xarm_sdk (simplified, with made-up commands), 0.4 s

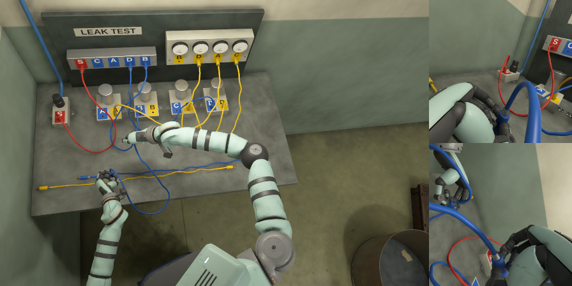R 631 -42 196, 52 6 -85, 24 95 21, 0, tips 15 27 89, 17 49 91, 5 29 66. L 578 73 83, 60 -64 -48, -73 -68 0, 0, tips 15 -28 90, 15 -49 92, 5 -29 67. Base. Camera 99 77 1340, 30 -31 -90, -47 -87 14
right.set_servo_cartesian([630.6, -42.1, 196.5, 165.9, 28.6, 159.2])
right.set_gripper_position(0)
right.move_thumb(14.5, 26.8, 89.3)
right.move_index(16.8, 48.7, 91.0)
right.move_middle(4.6, 29.1, 65.9)
left.set_servo_cartesian([578.1, 72.6, 82.8, -179.6, -61.6, -47.2])
left.set_gripper_position(0)
left.move_thumb(15.1, -27.8, 90.0)
left.move_index(15.2, -48.9, 91.7)
left.move_middle(4.9, -28.7, 67.1)
base.move(0.0, 0.0, 0.0)

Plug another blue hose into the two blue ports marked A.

right.set_servo_cartesian([630.0, -42.5, 197.2, 165.8, 28.6, 159.0])
right.move_thumb(15.2, 34.2, 86.1)
right.move_index(17.2, 40.8, 87.0)
right.move_middle(4.6, 29.1, 66.0)
left.set_servo_cartesian([577.5, 72.7, 83.3, -179.5, -61.6, -47.3])
left.move_thumb(17.8, -47.9, 77.8)
left.move_index(20.2, -29.1, 77.2)
left.move_middle(4.9, -28.9, 67.4)
base.move(2.0, 0.1, 0.0)
